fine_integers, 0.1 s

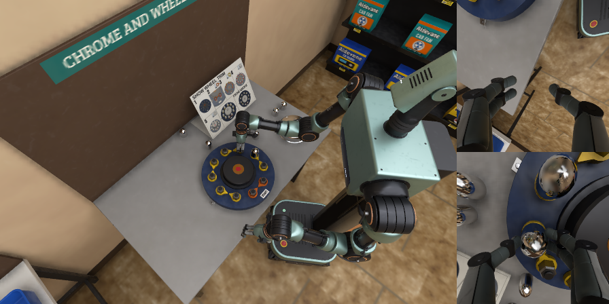R 512 -250 82, 0 0 -100, -5 100 0, 36, tips 0 -26 145, 12 26 146, -12 27 146. L 413 251 161, 35 0 -94, -91 25 -33, 52, tips 0 35 146, 12 -34 146, -12 -34 146. Base. Camera 493 492 1292, 6 -50 -87, -99 -12 0
51194,-25024,8173,801,-31399,29,3579,0,-2604,14491,1152,2643,14625,-1152,2727,14628,41306,25125,16133,-17416,22501,-3072,5214,0,3503,14565,1152,-3403,14649,-1152,-3439,14635,0,0,0

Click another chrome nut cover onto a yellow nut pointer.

51155,-25009,6908,803,-31416,42,2052,0,-500,13782,1152,865,14127,-1151,1025,14132,41267,25130,16151,-17409,22497,-3061,5268,0,3443,14573,1152,-3436,14654,-1152,-3430,14641,-1,-21,-3
